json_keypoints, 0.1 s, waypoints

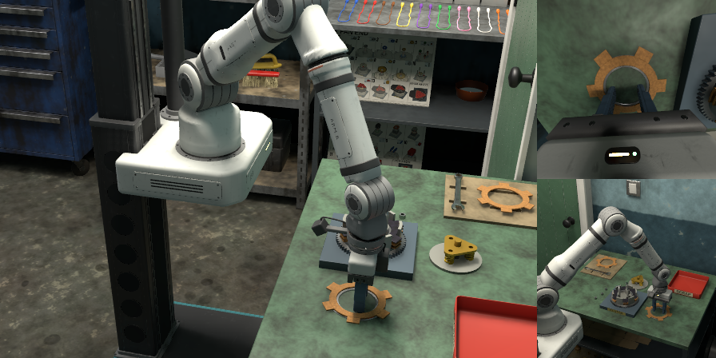R 469 -350 12, 0 0 -100, -1 100 0, 38. Base. Camera 555 -1464 890, -20 85 -49, 97 24 1
{"arm": {"points": [469.1, -349.9, 132.0, 469.3, -379.0, 12.0, 468.7, -320.8, 12.0]}, "base": [0.0, 0.0, 0.000]}

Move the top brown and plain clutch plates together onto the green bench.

{"arm": {"points": [469.5, -349.7, 183.0, 473.9, -376.7, 63.0, 464.9, -322.8, 63.0]}, "base": [-0.6, 0.0, 0.000]}
